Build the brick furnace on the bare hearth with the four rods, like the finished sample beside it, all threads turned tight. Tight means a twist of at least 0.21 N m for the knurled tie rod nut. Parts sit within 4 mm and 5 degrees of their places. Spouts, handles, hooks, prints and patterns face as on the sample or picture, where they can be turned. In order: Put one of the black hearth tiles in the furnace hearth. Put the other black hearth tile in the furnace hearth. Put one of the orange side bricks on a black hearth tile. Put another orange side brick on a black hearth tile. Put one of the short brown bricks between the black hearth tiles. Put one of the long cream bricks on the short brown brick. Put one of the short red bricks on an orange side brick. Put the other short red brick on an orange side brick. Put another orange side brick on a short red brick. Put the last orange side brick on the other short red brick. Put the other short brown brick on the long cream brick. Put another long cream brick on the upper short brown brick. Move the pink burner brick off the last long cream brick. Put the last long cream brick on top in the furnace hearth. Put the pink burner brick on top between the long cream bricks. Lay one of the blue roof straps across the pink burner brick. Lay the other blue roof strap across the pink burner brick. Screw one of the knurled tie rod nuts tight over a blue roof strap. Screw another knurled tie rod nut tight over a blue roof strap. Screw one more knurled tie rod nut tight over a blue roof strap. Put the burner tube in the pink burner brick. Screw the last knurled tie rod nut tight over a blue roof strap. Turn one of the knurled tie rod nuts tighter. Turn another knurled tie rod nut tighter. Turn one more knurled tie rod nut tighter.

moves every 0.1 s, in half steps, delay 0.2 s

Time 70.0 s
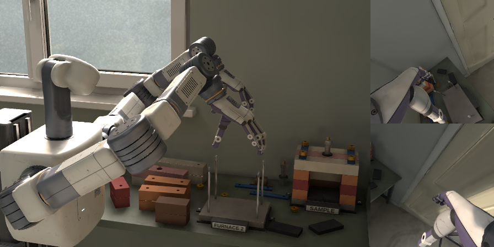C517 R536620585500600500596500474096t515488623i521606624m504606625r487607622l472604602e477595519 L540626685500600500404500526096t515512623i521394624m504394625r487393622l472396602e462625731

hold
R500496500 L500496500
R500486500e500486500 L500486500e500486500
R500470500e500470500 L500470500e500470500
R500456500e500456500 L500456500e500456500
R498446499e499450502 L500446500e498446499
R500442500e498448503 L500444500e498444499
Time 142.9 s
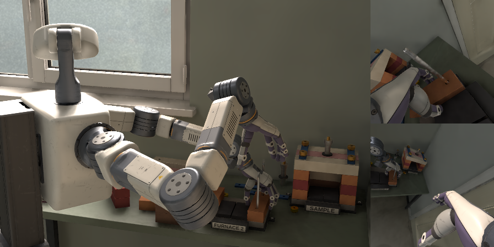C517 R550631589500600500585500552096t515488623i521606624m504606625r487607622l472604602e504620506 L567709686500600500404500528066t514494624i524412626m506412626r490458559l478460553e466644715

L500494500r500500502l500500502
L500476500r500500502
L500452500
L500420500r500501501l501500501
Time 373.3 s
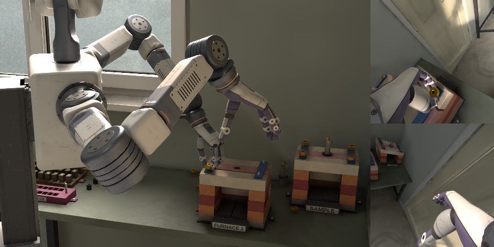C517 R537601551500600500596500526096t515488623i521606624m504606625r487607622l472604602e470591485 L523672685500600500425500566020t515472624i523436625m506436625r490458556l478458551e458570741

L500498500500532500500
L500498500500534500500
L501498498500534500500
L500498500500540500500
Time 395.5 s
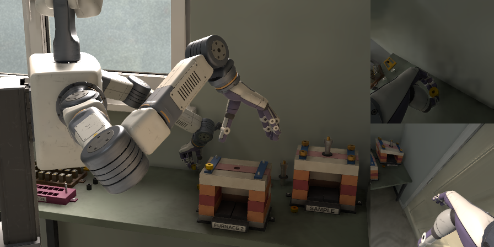C517 R537601551500600500596500526096t515488623i521606624m504606625r487607622l472604602e470591485 L513712783512599511567500426020t515471624i524436626m506436625r491460561l480460555e455622742

L523432403499538502500
L523432403499538502500r500499498l500499498
L524432406498538499500e495462511
L524434406498540499500
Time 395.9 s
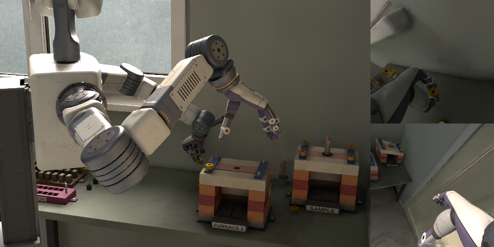C517 R537601551500600500596500526096t515488623i521606624m504606625r487607622l472604602e470591485 L517698765514599508547501411020t515471624i524437625m506436625r490459558l479460553e449613748

L524434406499540502500r499499499l500499499
L524434406499538502500
L525434404500538500500
L525434404500540500500r500498500e522470493
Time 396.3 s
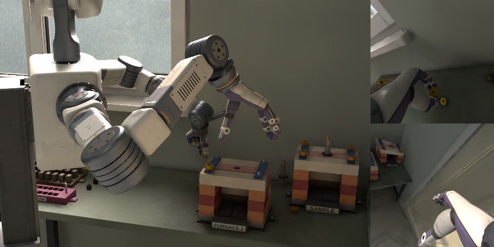C517 R537601551500600500596500526096t515488623i521606624m504606625r487607622l472604602e470591485 L522684746515599504521500402020t515471624i524437625m506436625r490459556l478459551e449607749

L525438404500540500500
L525446404499538502500
L523456410499536502500
L517476430500528500500
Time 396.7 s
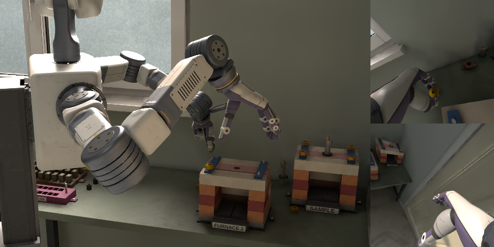C517 R537601551500600500596500526096t515488623i521606624m504606625r487607622l472604602e470591485 L527671727516599500494501400020t515471624i524437625m506436625r490457556l478458551e453601748

L510502459498516499500
L503518485498506499500e509502494
L501514498
hold
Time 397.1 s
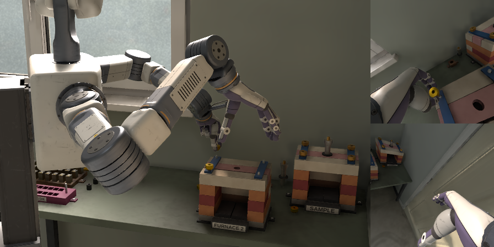C517 R537601551500600500596500526096t515488623i521606624m504606625r487607622l472604602e470591485 L530666713515599497476501403020t515471624i524437625m506436625r490457556l478458551e458600745

L500500500
hold
hold
L500504500
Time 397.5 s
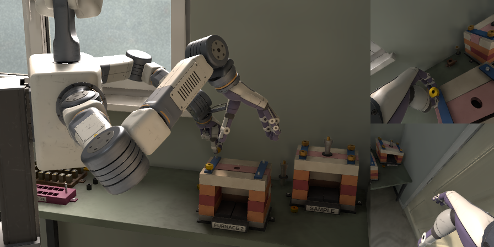C517 R537601551500600500596500526096t515488623i521606624m504606625r487607622l472604602e470591485 L530668712515599496474500403020t515471624i524437625m506436625r490457556l478458551e458600745

L500508500501500503500
L501510498
L501510498
L500506500
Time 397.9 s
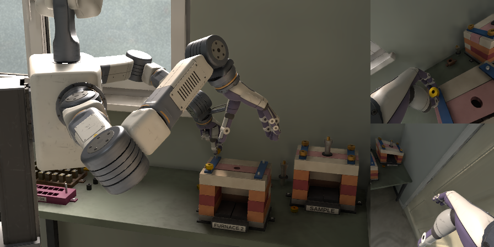C517 R537601551500600500596500526096t515488623i521606624m504606625r487607622l472604602e470591485 L530669712514599496474500403020t515471624i524437625m506436625r490457556l478458551e458601745

hold
hold
hold
hold
L500502500
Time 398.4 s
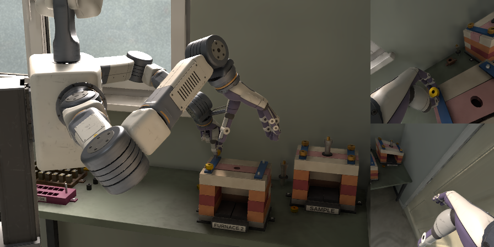C517 R537601551500600500596500526096t515488623i521606624m504606625r487607622l472604602e470591485 L530670712514599496474500403020t515471624i524437625m506436625r490457556l478458551e459601745

L500506500
L500508500
L500506500
L500504500
hold
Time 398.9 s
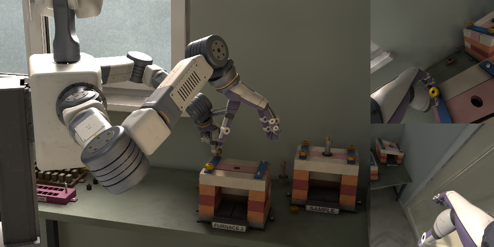C517 R537601551500600500596500526096t515488623i521606624m504606625r487607622l472604602e470591485 L530671712514599496474500403020t515471624i524437625m506436625r490457556l478458551e459602744

hold
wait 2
L501498498502500508500
L501498498505500515500t502482495i499510497m500509497
L504498498506500520500
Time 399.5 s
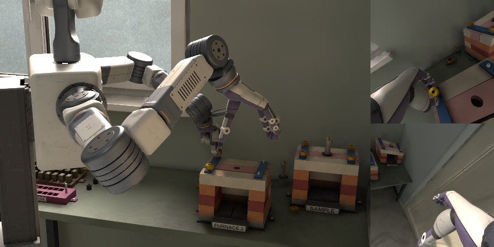C517 R537601551500600500596500526096t515488623i521606624m504606625r487607622l472604602e470591485 L530672712514599496474500403020t515471624i524437625m506436625r490457556l478458551e459602744

L504498498506504520500
L503500499504518512500t502483495
L500500500501538506500
L500500500500568500500e455482533
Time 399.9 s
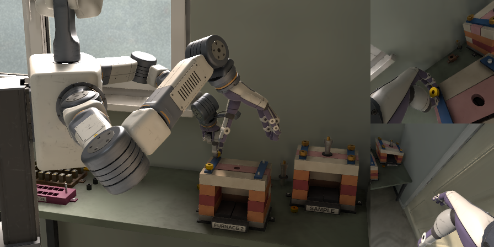C517 R537601551500600500596500526096t515488623i521606624m504606625r487607622l472604602e470591485 L530672712502600500474500404020t515471624i524437625m506436625r490457556l478458551e463601742

L500500500500594500500t502484495
L498500499500606500500
L498500499500610500500e420482541
L498500499500612500500
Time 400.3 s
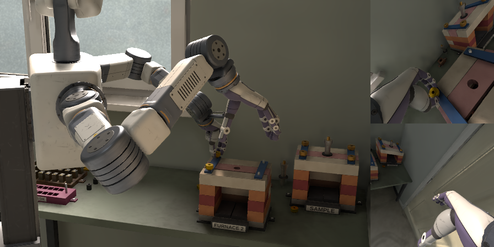C517 R537601551500600500596500526096t515488623i521606624m504606625r487607622l472604602e470591485 L531672712500600500437500423020t515472624i524437625m506436625r490457556l478458551e456598747

Re500500500 L498500499498610499500e443470525
L498500499498592499500
L498500499498572499500
L498500499499562502500
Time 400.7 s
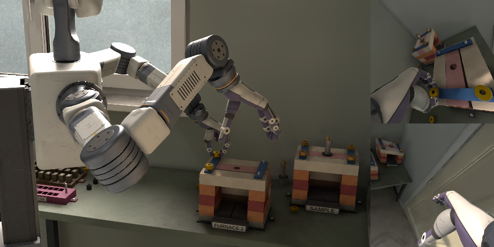C517 R537601551500600500596500526096t515488623i521606624m504606625r487607622l472604602e469591484 L530672712500600501401500488020t515471624i524437625m506436625r490457556l478458551e442594753

L498500499499560502500
L500500500500558500500e511486495
L499500502500556500500
L500500500500556500500t504483495
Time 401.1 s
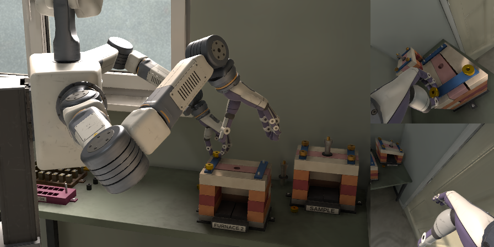C517 R537601551500600500596500526096t515488623i521606624m504606625r487607622l472604602e470591485 L530672712500600500404500529020t514471624i524437625m506436626r490457556l478458551e440591754

L500500500500564500500
L498500499500576500500
L498500499500586500500e544530481
L498500499500598500500
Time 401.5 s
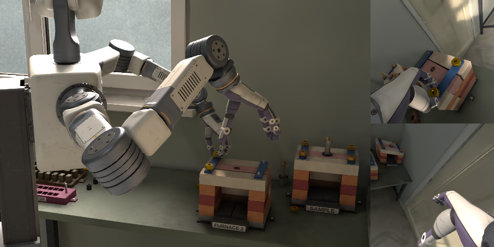C517 R537601551500600500596500526096t515488623i521606624m504606625r487607622l472604602e470591485 L531672712500600500426500568020t516472624i524437625m506437625r490457556l478458551e442594753

L498500499500604500500
L497500501500610500500t501483495m500508496e586520449
L499500502500612500500
L500500500500612500500
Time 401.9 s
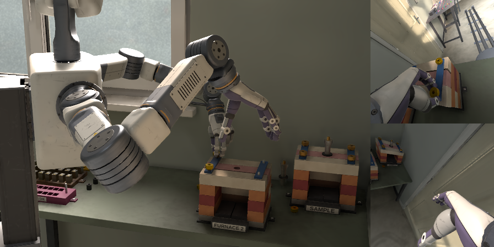C517 R537601551500600500596500526096t515488623i521606624m504606625r487607622l472604602e470591484 L531672712500600500473500596020t516472624i524437625m506437625r490457556l478458551e453600748

L500498500500610500500e582504429
L500498500502612501500
L500498500503612499500e562488435
L500498500503612499500
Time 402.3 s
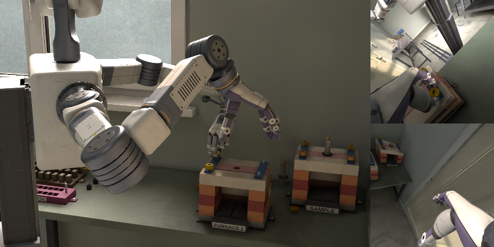C517 R537601551500600500596500526096t515488623i521606624m504606625r487607622l472604602e470591485 L531672712500600499546501589020t516472624i524437625m506437625r490457556l478458551e470603735

L499498502502610501500
L500498500502590501500e520482473
L500498500502562501500
L500498500501534498500
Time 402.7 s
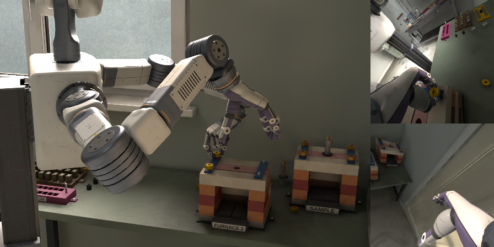C517 R537601551500600500596500526096t515488623i521606624m504606625r487607622l472604602e470591485 L530672712500600499597500523020t516472624i524437625m506437625r490457556l478458551e480601725

hold
hold
hold
L502498501500496500500t500486496i498507498m500506498
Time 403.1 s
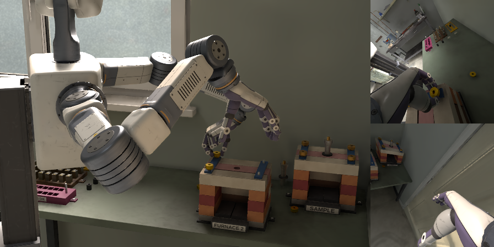C517 R537601551500600500596500526096t515488623i521606624m504606625r487607622l472604602e470591485 L530672712500600500600500495020t516472624i524437625m506437625r490457556l478458551e481599723

L502498501500492500500t500495499i499503499m500502499
L500498500500474500500t500501500i500499500m500499500
L500500500500454500500t501503500i500497500m500498500
L500500500500426500500t501504500i500497500m500497500e483510518
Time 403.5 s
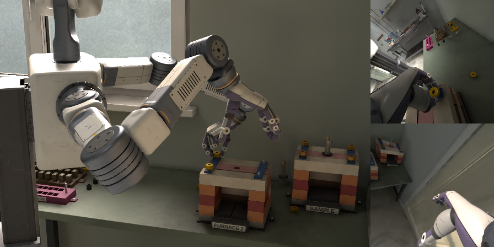C517 R537601551500600500596500526096t515488623i521606624m504606625r487607622l472604602e470591485 L530672712500600500600500497021t515472624i524436625m506436625r490457556l478458551e482599723

L499502502500402500500
L499500502500390500500t500501500
L499500502500386500500i500499500m500499500r500502503l500501503e442504563
L499500502498386499500t499499500i500498500m500499500r500501503
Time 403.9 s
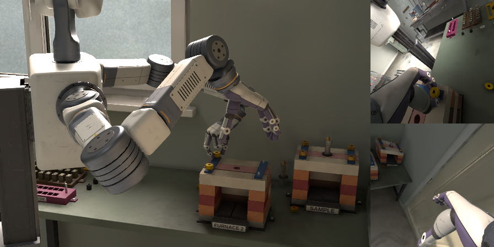C517 R537601551500600500596500526096t515488623i521606624m504606625r487607622l472604602e470591485 L531672712500600500586500551028t516476624i524433625m507433625r490457556l478458551e479601726

L499500502498388499500r500502506l501502506
L498500499498388499500i499499500l501501503e410490572
L498500499499388497500r500500504l500500502
L498500499501386498500r500500502l500500502
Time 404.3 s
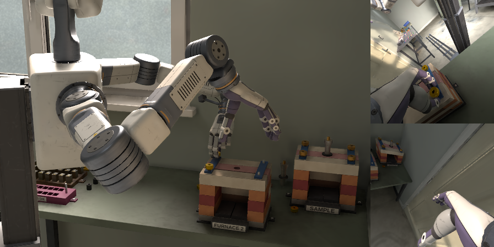C517 R537601551500600500596500526096t515488623i521606624m504606625r487607622l472604602e470591485 L531672712500600500525500597029t515475624i524431625m507432625r490459561l478460555e466603739

L498500499498390499500r500500502e414476547
L498500499498400499500
L498500499499414497500r500500502l500500502
L499500497501424498500r500501501e472452510
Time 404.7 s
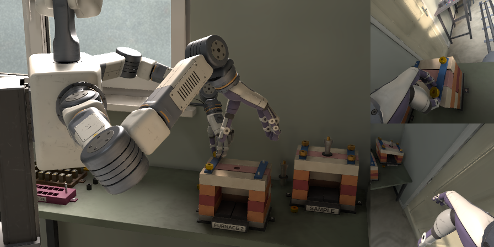C517 R537601551500600500596500526096t515488623i521606624m504606625r487607622l472604602e470591485 L531672712499600500451500587029t515475624i523431625m507432625r490459564l478461558e448599751

L499500497501432498500r500501501l501500501
L499498497498442499500
L497500498498446499500e492482502
L498500499500446500500e491508503
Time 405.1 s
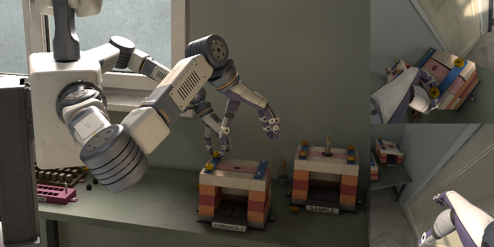C517 R537601551500600500596500526096t515488623i521606624m504606625r487607622l472604602e469590484 L530672712500600501415500552029t515475624i523431625m507432625r490460566l479461559e442590753

L500502500500440500500
L503500502500434500500
L503498502500428500500
L502498501500418500500
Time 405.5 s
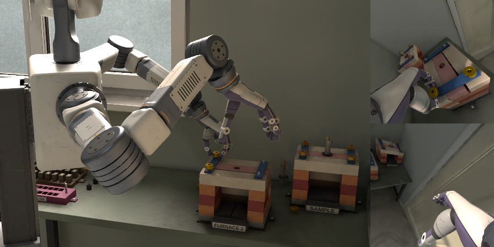C517 R537601551500600500596500526096t515488623i521606624m504606625r487607622l472604602e470591485 L530672712500600500401500516029t515475624i523431625m507432625r490460566l479461559e440590754

L503500499500402500500
L503500499501390498500e571516468
L503500499501386498500
L503500499500386500500e588512450
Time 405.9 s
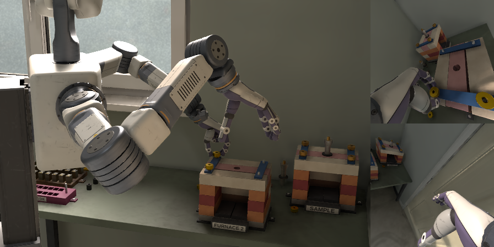C517 R537601551500600500596500526096t515488623i521606624m504606625r487607622l472604602e470591485 L530672712500600500409500458029t515475624i523431625m507432625r490460566l479461559e445594752

L498502499499384502500
L500500500501384503500
L498502499501386503500e573524440
L498502499501386503500
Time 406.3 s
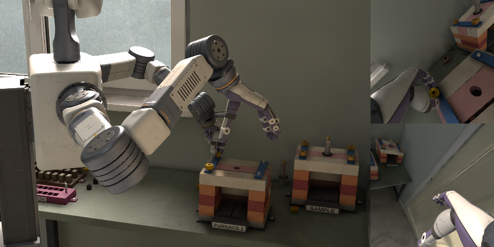C517 R537601551500600500596500526096t515488623i521606624m504606625r487607622l472604602e470591485 L531671712501600499457500410029t515475624i523431625m507432625r490460566l479461559e461597743

L498500499501388503500e555508445
L501500498499404502500e545486453
L501500498500430500500e537468462
L500500500500460500500
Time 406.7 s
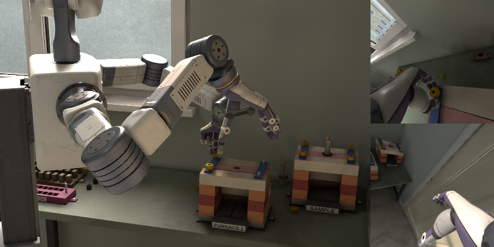C517 R537601551500600500596500526096t515488623i521606624m504606625r487607622l472604602e470591485 L530672712500600500533500406029t515475624i523431625m507432625r490460566l479461559e473602733

hold
L499500502500496500500
hold
hold
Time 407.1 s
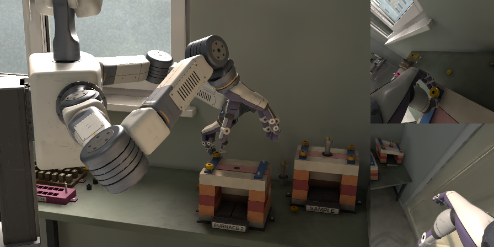C517 R537601551500600500596500526096t515488623i521606624m504606625r487607622l472604602e469591484 L530672712500600500563500422029t515475624i523431625m507432625r490460566l479461559e478598728

Lt500495500i500505500m500506500
L501500498500502500500
L500500500500504500500t500495500i500505500m500506500
L500500500500508500500t500499500i500501500m500501500
L500500500500518500500t500493498i500503499m500504498r500500499e497490505
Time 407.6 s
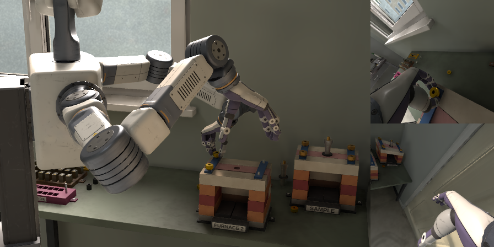C517 R537601551500600500596500526096t515488623i521606624m504606625r487607622l472604602e469591484 L530672712500600500563500422023t515473625i523434625m507435626r490460566l479461559e478598728

L500500500500536500500t501486496i499506498m499507497r500500497l500500497
L500500500500566500500t501482494i499508497m499509496
L500500500500592500500r500500497e468470534
L500500500500608500500t500483495i499508498m500509496r500500497l501499498
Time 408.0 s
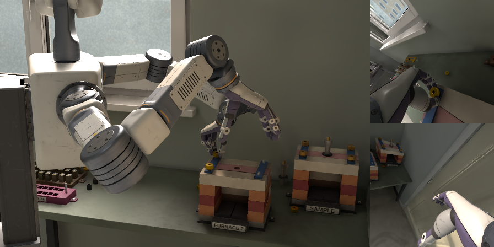C517 R537601551500600500596500526096t515488623i521606624m504606625r487607622l472604602e470591485 L530672712500600500555500417021t516472625i524435625m507436626r490460565l479461559e477597729

L500500500500610500500l501499498e449468548
L502500501500612500500r500500497l501499498
L500500500500612500500l500500498e428478555
L500500500500612500500m500509497r500499497l500500498
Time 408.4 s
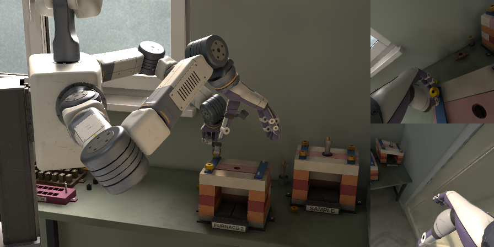C517 R537601551500600500596500526096t515488623i521606624m504606625r487607622l472604602e470591485 L530672712500600500486500401020t516471624i524436625m506437625r490460561l479460555e469591737

L500500500500612500500e416484552
L500500500499612502500r500499498l500499498
L500500500498608499500e423502538
L500500500498594499500
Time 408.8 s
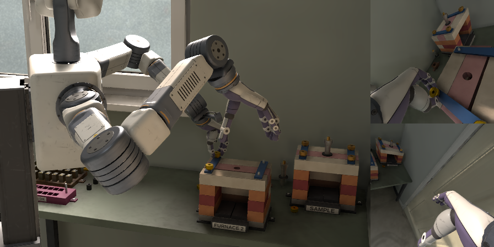C517 R537601551500600500596500526096t515488623i521606624m504606625r487607622l472604602e470591485 L530672712500600501427500432020t516471624i524436625m506437625r490459558l479459553e454587747

L498500499498580499500r499499499
L499500497499572502500
L501500498500564500500
L500500500500554500500t500484495r500498499e508486496
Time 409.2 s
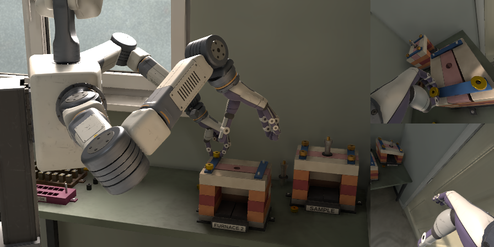C517 R537601551500600500596500526096t515488623i521606624m504606625r487607622l472604602e470591485 L530672712500600501400500502020t516471624i524436625m506436626r490459557l478459551e443586753

L500500500500548500500e494520506
L500500500500550500500
L500500500500554500500e486556510
L500500500500562500500
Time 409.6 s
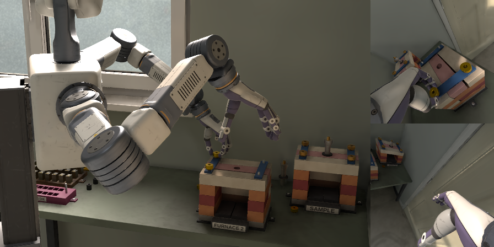C517 R537601551500600500596500526096t515488623i521606624m504606625r487607622l472604602e470591485 L530672712500600501408500540020t515471624i524436625m506437626r490457556l478458551e443584752

L500500500498568499500
L500500500500576500500
L500500500500590500500
L500500500500604500500e574528464
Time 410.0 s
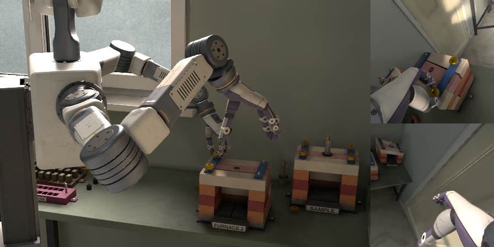C517 R537601551500600500596500526096t515488623i521606624m504606625r487607622l472604602e469590484 L530672712500600500432500573020t515471624i524436625m506437626r490457556l478458551e443595753

L500500500500612500500
L500500500500612500500e593514442
L500500500502614501500
L498500499502612501500e589502427
